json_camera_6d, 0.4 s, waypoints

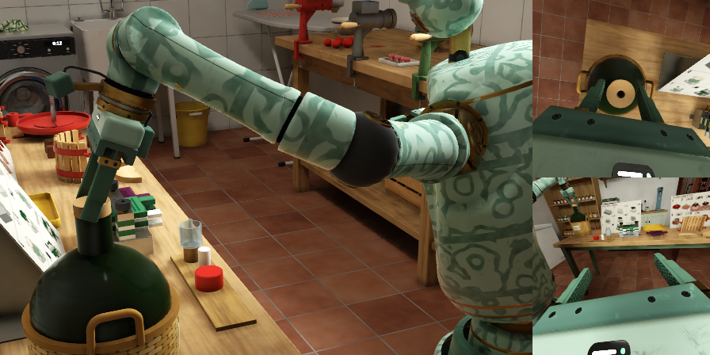R 338 -110 1776, -84 25 -48, -55 -38 75, 110. L -221 31 899, -37 91 17, -32 -30 90, 56. Base. Camera 603, -2 -95 -32
{"right": {"position": [0.338, -0.110, 1.776], "rotation": [-0.003, -0.891, -0.454, -0.545, -0.379, 0.748], "gripper": 0.110}, "left": {"position": [-0.221, 0.031, 0.899], "rotation": [-0.875, -0.276, -0.398, -0.315, -0.299, 0.901], "gripper": 0.056}, "base": [0.000, 0.000, 0.000]}

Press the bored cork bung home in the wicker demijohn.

{"right": {"position": [0.338, -0.110, 1.776], "rotation": [-0.003, -0.891, -0.454, -0.545, -0.379, 0.748], "gripper": 0.110}, "left": {"position": [-0.221, 0.009, 0.892], "rotation": [-0.872, -0.284, -0.399, -0.315, -0.299, 0.901], "gripper": 0.056}, "base": [0.000, 0.000, 0.000]}
